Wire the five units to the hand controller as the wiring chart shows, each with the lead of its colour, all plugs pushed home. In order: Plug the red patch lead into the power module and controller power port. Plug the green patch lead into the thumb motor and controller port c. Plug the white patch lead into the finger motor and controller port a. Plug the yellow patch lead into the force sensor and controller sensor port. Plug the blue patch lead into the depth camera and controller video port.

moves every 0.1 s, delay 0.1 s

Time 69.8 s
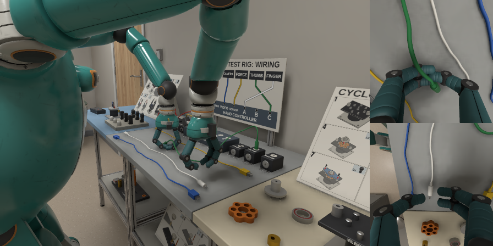C515 R512572394500600500579501562020t500481629i512518631m488518631e512473332 L484585463500600499401500487000t500503627i512499629m488498629e438472487

hold
hold
hold
hold
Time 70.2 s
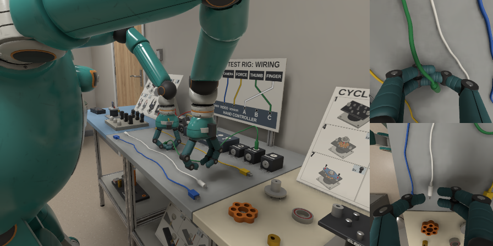C515 R512572394499600499579501562020t500481629i512518631m488518631e512473332 L484585463500600499401500487000t500503627i512499629m488498629e438472487

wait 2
Lt500498499i500502499m500503499
Lt500501500i500499500m500500501
Lt500503502i500498501m500498501
Lt500502501
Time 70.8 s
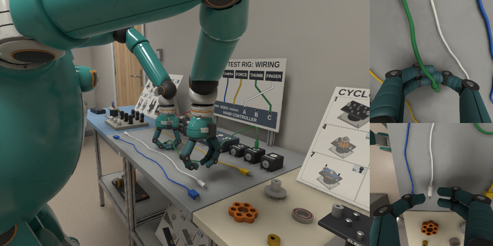C515 R512572394500600500579501562020t500481629i512518631m488518631e512473332 L484585463500600499401500487000t500505627i512497630m488498629e438472487

hold
hold
hold
hold
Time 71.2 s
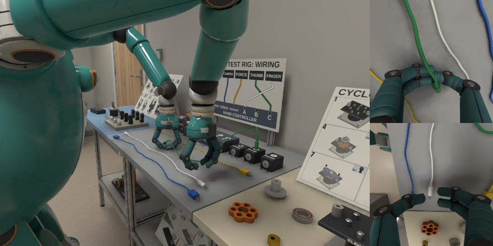C515 R512572394499600499579501562020t500481629i512518631m488518631e512473332 L484585463500600499401500487000t500506628i512497630m488497629e438471487

hold
hold
hold
hold
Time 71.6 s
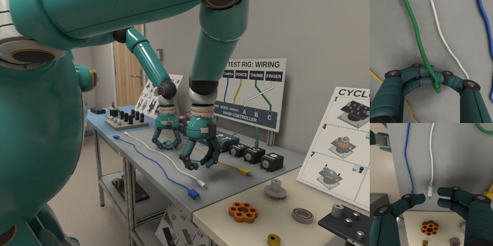C515 R512572394499600499579501562020t500481629i512518631m488518631e512473332 L484585463500600499401500487000t500506628i512497630m488497629e438471487

hold
Li500501500m500500501
Li500500501
L500500500t500504501i500495501m500495501
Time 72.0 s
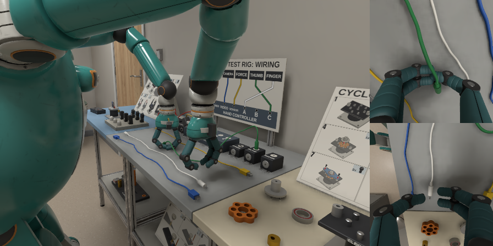C515 R512572394499600500579501562020t500481629i512518631m488518631e512473332 L484585463500600499401500487000t500506628i512497630m488497629e438471487

L500499500t500513502i500486501m500486501
Lt500516502i500481501m500481501
Lt500515501i500484500m500484500
Lt500510500i500489500m500489500
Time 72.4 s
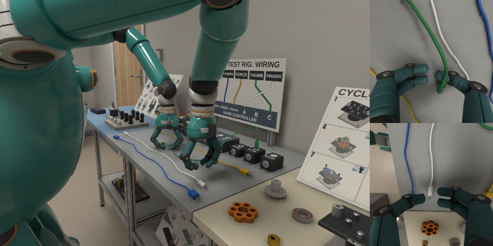C515 R512572394499600499579501562020t500481629i512518631m488518631e512473332 L484585463500600499401500487017t500518630i512484631m488484630e438471487

Lt500507500i500495500
hold
Lt500501500
Lt500499500i500499500
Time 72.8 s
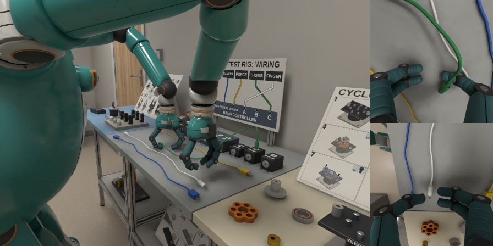C515 R512572394500600500579501562020t500481629i512518631m488518631e512473332 L484585463500600499401500487032t500527629i512477631m488477630e438471487

Lt500498500
hold
hold
hold
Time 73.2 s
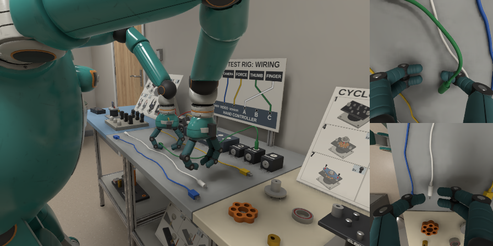C515 R512572394500600500579501562020t500481629i512518631m488518631e512473332 L484585463500600499401500487031t500525629i512477631m488476630e438471487

hold
L497498500t500503500i500497500m500497500
L494497499
L491497499
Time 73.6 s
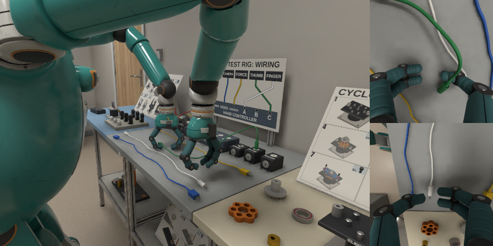C515 R512572394499600499579501562020t500481629i512518631m488518631e512473332 L483584463500600499401500487033t500526629i512475631m488475630e438471487

L489499499
L489500499
L490499499
L493496499
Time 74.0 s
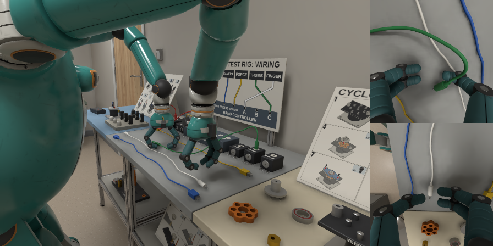C515 R512572394499600500579501562020t500481629i512518631m488518631e512473332 L478584463500600499401500487037t500528630i512474631m488473630e437468488

L496492500
L498487501
L498484503
L500483505
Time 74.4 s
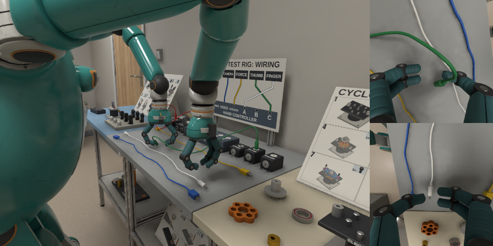C515 R512572394499600500579501562020t500481629i512518631m488518631e512473332 L477579463500600499401500487037t500528630i512474631m488473630e436464489

L501485505
L501491504
hold
hold
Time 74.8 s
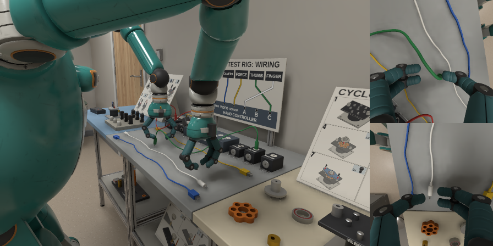C515 R512572394500600500579501562020t500481629i512518631m488518631e512473332 L477574465500600499401500487037t500528630i512474631m488473630e433461491

hold
hold
hold
hold
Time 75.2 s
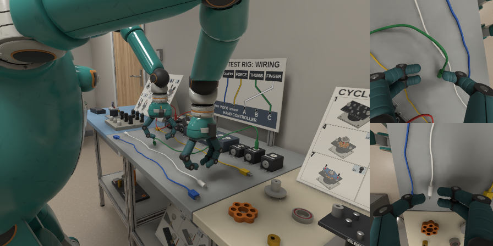C515 R512572394499600499579501562020t500481629i512518631m488518631e512473332 L477574465500600499401500487037t500528630i512474631m488473630e433461491

hold
hold
L496499500500506500500t500493500i500505500m500505500e499497500
L493498501500511500500e497496502
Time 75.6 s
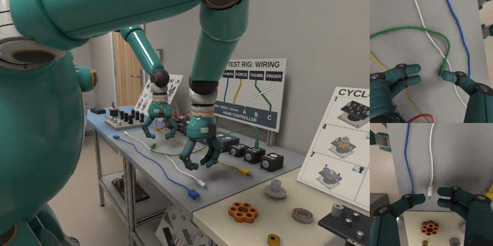C515 R512572394499600499579501562020t500481629i512518631m488518631e512473332 L477574465500600499401500488037t500528630i512474631m488473630e433461491

L492498502500512500500i500505500e496497505
L492499502499513500500i500505500m500505500e496498505
L493500502499513500500i500504500m500504500e496499505
L494498501500512499500t500499500e495498505
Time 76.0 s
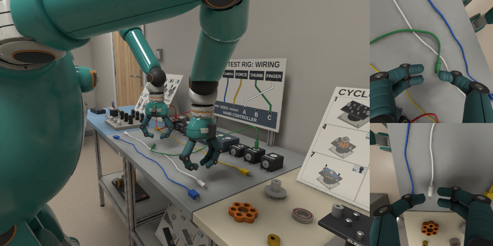C515 R512572394499600499579501562020t500481629i512518631m488518631e513473332 L473574466500600499400500508024t500521630i512480631m488479630e431459492

L492499501500512500500t500501500i500501500m500501500e496499505
L492499502500512500500t500498498i500503499m500503499e496499505
L495499502500507500500t500500499i500501500m500501500
L498500500500502500500t500497499i500503499m500502499
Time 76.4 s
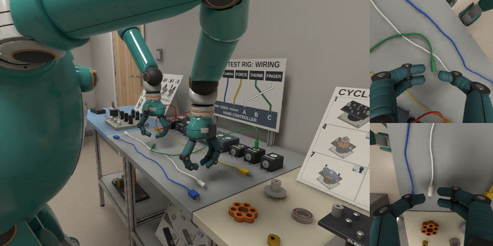C515 R512572394499600499579501562020t500481629i512518631m488518631e512473332 L470573466500600499403500525020t500520629i512482630m488482630e429459495

Lt500499501i500499501m500499501
hold
Lm500499501
Li500499500
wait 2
L500510499500498500500
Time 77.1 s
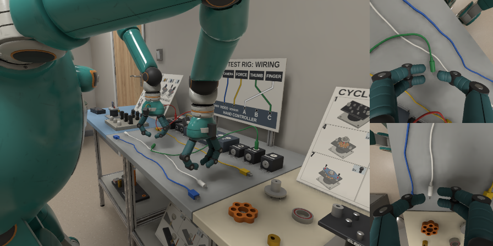C515 R512572394499600499579501562020t500481629i512518631m488518631e512473332 L470573466500600499403500525020t500519629i512482631m488482631e429458495

L501520498500496500500
L501522498500496500500
L501518499
L500514500e503514503
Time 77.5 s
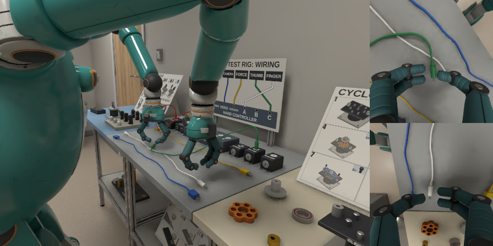C515 R512572394499600499579501562020t500481629i512518631m488518631e512473332 L470580465500600499402500521020t500519629i512482631m488482631e432463494

L500511500e500513506
L500506500e500508503
Le500502501
hold
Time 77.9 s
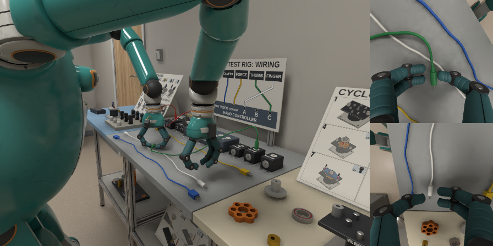C515 R512571394500600500579501562020t500481629i512518631m488518631e512473332 L470584465500600499402500521020t500519629i512482631m488482631e433468495

hold
Lt500501501
hold
hold
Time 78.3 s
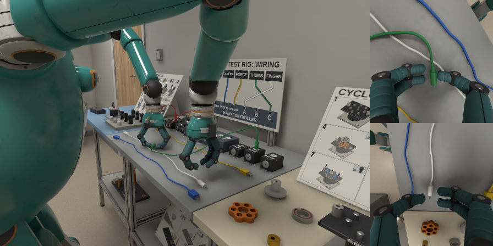C515 R512572394499600499579501562020t500481629i512518631m488518631e512473332 L470585465500600499402500521019t500519629i512482631m488482631e433468495

Lt500499501i500502500m500502500
L500501499501499499500t500496501i500505500m500505500
hold
Lt500496500i500505500m500505500
Lt500497500i500505500m500505500
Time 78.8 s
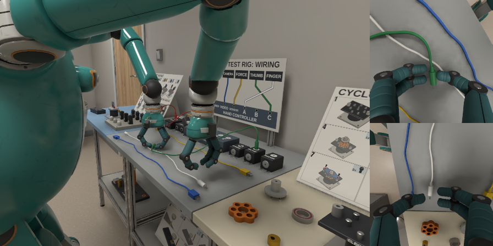C515 R512572394500600500579501562020t500481629i512518631m488518631e512473332 L470584465500600500402500520014t500516629i512485631m488485631e433467494

Lt500497500i500505500m500505500
Lt500497500i500505500m500505500
Lt500499499i500502499m500502499
Lt500493497i500506497m500506497
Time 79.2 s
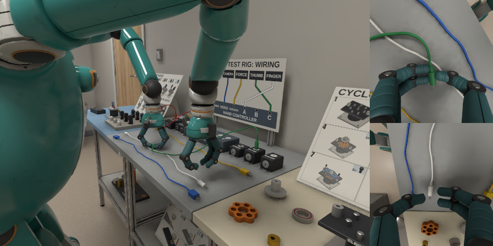C515 R512572394500600499579501562020t500481629i512518631m488518631e512473332 L470584465500600500402500520008t500515630i512490631m488490631e433467494

Lt500488493i500510494m500510494
Lt500487493i500511494m500511494
hold
hold
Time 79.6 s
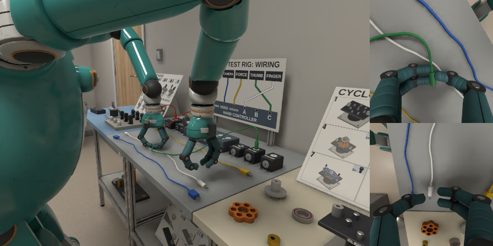C515 R512572394499600499579501562020t500481629i512518631m488518631e513473332 L470585465500600500402500520005t500513629i512492630m488491630e433467494

L502499499t500489493i500508495m500509495
L505498499t500495497i500501498m500502498
L511499498t500502500i500494500m500495500
L515500496t500504500i500492500m500492500
